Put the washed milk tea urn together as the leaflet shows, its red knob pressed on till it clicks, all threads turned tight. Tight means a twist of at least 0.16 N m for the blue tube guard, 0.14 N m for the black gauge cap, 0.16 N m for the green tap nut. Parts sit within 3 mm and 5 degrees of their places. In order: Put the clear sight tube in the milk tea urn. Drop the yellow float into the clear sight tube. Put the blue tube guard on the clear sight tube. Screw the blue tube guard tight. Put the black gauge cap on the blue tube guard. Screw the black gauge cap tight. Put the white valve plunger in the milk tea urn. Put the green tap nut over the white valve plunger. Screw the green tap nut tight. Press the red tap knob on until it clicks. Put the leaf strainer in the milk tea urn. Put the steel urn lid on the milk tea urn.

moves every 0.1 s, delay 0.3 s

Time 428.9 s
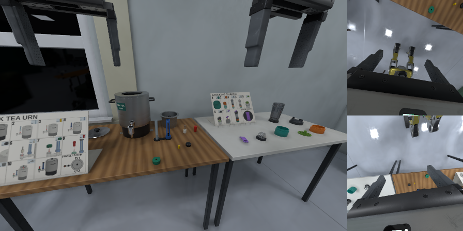C521 R548499308500600500405500468110e591478262 L459498308500600500595500532110e435478249 E481521

hold
R500498500 L500498500
R500494500e500494500 L500494500e500494500
R500488500e501487500 L500488500e499487500
R500482500e501481500 L500482500e499481500
R500478500e499479500 L500478500e501479501
R500474500e497477500 L500474500e508477499
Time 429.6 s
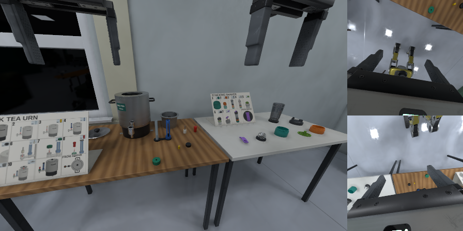C521 R548498308500600500405500468110e591478262 L459498308500600500595500532110e435478249 E481521

R500476500e498478500 L500476500e506478499
R500479500e500480500 L500479500e501480500
R500480500e500480501 L500480500e500480500
R500480500e500480500 L500479500e501479500
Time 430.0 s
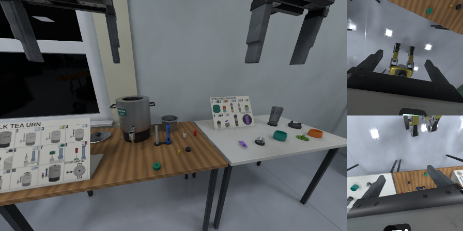C521 R548497308500600500405500468110e590478262 L459496308500600500595500532110e437477249 E481521

R500479500e500479500 L500479500e502479499
R500481500e501480500 L500481500e498480501
R500481500e501480500 L500481500e497481501
R500480500e501480500 L500480500e498480500
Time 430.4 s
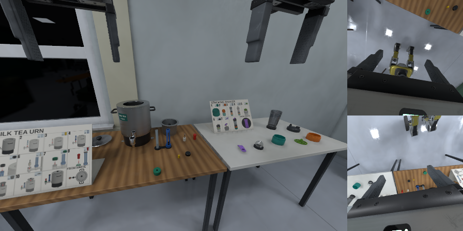C521 R548497308500600500405500468110e590478262 L459496308500600500595500532110e437477249 E481521

R500479500e500479500 L500479500e501479500
R500479500e500479500 L500479500e501479500
R500479500e500479500 L500479500e501479500
R500479500e500479500 L500479500e500479500
